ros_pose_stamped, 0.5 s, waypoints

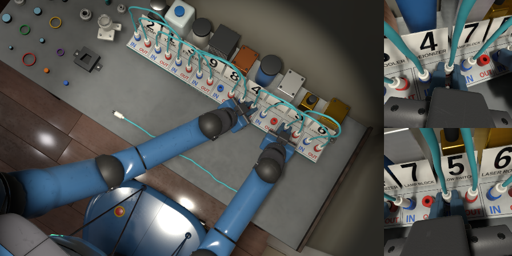R 626 -241 59, 74 1 -67, 1 -100 0, 13. L 630 -113 60, 65 -34 -68, -46 -89 0, 14. Base. Camera 274 -115 1497, 14 9 -99, 52 -86 0
right_pose: {position: {x: 0.6260, y: -0.2414, z: 0.0592}, orientation: {x: -0.914, y: -0.005, z: -0.405, w: 0.004}}
right_gripper: {position: 0.0133}
left_pose: {position: {x: 0.6304, y: -0.1134, z: 0.0605}, orientation: {x: 0.892, y: -0.216, z: 0.385, w: 0.095}}
left_gripper: {position: 0.0136}
base: {forward: 0.0000, left: 0.0000, turn_left: 0.000}

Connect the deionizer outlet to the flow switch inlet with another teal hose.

right_pose: {position: {x: 0.6244, y: -0.2413, z: 0.0606}, orientation: {x: -0.914, y: -0.006, z: -0.406, w: 0.003}}
right_gripper: {position: 0.0260}
left_pose: {position: {x: 0.6292, y: -0.1116, z: 0.0624}, orientation: {x: 0.891, y: -0.217, z: 0.388, w: 0.095}}
left_gripper: {position: 0.0259}
